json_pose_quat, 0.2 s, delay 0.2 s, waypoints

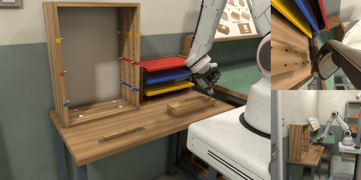R 522 -314 83, -16 -53 -83, 78 -58 22, 3, tips 25 48 155, 26 84 157, 9 62 105, -14 57 94, -31 56 85. Base. Camera -181 561 480, 80 -49 -35, -52 -85 0
{"arm": {"position": [0.522, -0.314, 0.083], "rotation": [0.217, 0.868, 0.402, -0.193], "gripper": 0.003, "thumb": [0.025, 0.048, 0.155], "index": [0.026, 0.084, 0.157], "middle": [0.009, 0.062, 0.105], "ring": [-0.014, 0.057, 0.094], "little": [-0.031, 0.056, 0.085]}, "base": [0.000, 0.000, 0.000]}

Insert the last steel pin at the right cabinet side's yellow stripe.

{"arm": {"position": [0.522, -0.321, 0.067], "rotation": [0.195, 0.884, 0.392, -0.164], "gripper": 0.004, "thumb": [0.024, 0.047, 0.155], "index": [0.025, 0.085, 0.157], "middle": [0.009, 0.061, 0.105], "little": [-0.030, 0.056, 0.085]}, "base": [0.000, 0.000, -0.001]}
